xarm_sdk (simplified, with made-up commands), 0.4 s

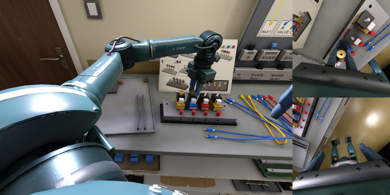R 348 -51 1206, 0 0 -100, 0 -100 0, 110. L 548 227 1024, 0 0 -100, -42 -91 0, 26. Base. Head 46 40. Camera 88 61 1355, 54 55 -64, 72 -70 0
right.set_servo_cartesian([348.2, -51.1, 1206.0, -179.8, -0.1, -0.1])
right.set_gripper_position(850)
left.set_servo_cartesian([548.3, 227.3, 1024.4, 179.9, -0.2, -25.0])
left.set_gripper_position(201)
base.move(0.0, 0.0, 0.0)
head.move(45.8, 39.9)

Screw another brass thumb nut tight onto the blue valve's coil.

right.set_servo_cartesian([348.7, -51.0, 1205.8, -179.9, 0.0, -0.1])
left.set_servo_cartesian([548.4, 227.3, 1021.6, 180.1, 0.3, -25.2])
left.set_gripper_position(317)
head.move(45.6, 39.9)
